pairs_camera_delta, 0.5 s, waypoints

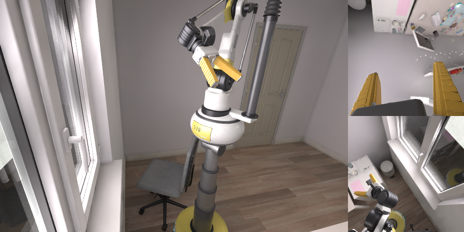R 194 -118 611, 52 79 -33, 78 -28 56, 111. Camera 1685, 4 -93 -37

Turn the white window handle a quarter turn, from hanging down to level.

position x=-170 y=+60 z=-44 rotation rx=+7.3 ry=-21.8 rz=+15.3 grip=-65
